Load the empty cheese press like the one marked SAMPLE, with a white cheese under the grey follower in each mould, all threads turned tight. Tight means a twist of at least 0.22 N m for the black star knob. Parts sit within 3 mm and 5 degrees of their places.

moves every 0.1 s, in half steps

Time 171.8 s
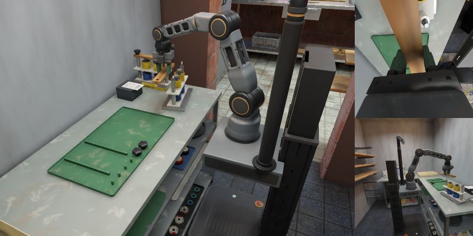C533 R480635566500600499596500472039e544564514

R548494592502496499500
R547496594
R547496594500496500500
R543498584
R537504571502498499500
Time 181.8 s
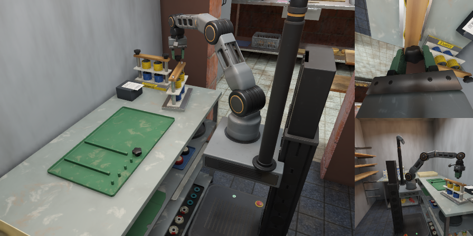C533 R498632609501600499400501490040e541578539

R525506574503486501500
R517516550502490499500
R508526528
R505520511500498500500
R502508503
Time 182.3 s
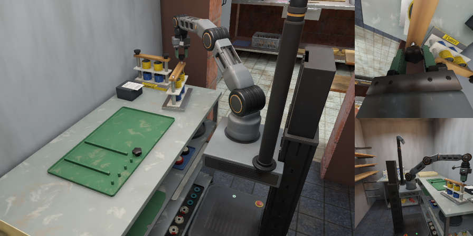C533 R503636624501600499402501480040e540588548

hold
hold
hold
R499506498
R501514497
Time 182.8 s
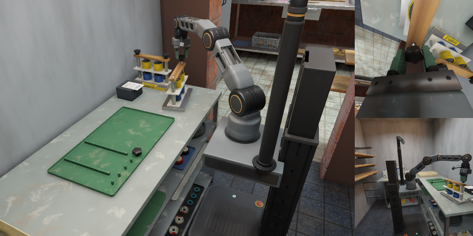C533 R503637624501600499402501480040e540588548

R501516497
R499512498
R498508501
R500506500
hold
hold
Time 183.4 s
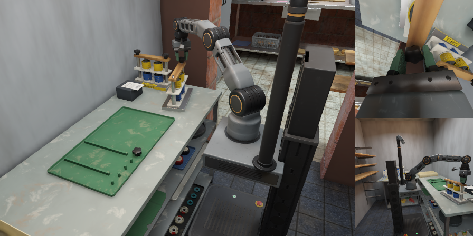C533 R503640623501600499402501480040e541587548

R498502501500546500500
R498502501500592500500
R498502501502606499500
R498502501502608499500
R498502501502610499500
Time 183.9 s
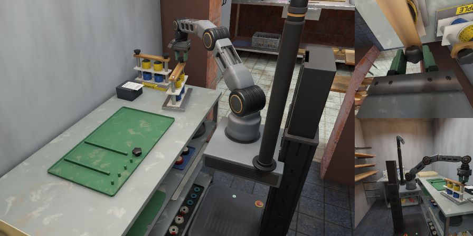C533 R503640623501600499415501552040e541587548

R498502501502608499500
R498502501502610499500
R498502501500610500500
R498502501500610500500
R498502501502610499500
